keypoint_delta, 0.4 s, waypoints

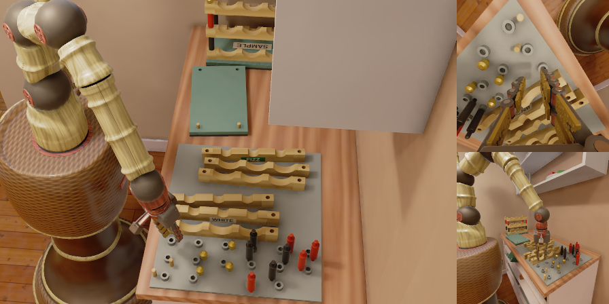R -162 1386 903, 14 98 15, -75 0 66, 28. Base. Camera 1484, 0 76 65, 100 1 0

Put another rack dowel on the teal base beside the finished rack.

R495512450499501497499501497 B500500500
